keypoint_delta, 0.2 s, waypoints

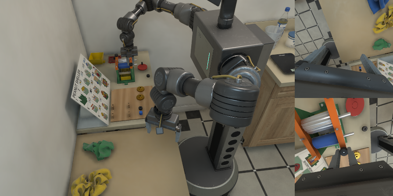R -166 914 1278, 0 100 0, 100 0 6, 23. L 22 745 545, -1 100 0, -92 0 40, 110. Base. Camera 1059, -4 70 71, 100 6 0

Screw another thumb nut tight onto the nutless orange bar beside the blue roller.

R500500500524500512474500487 L500500500
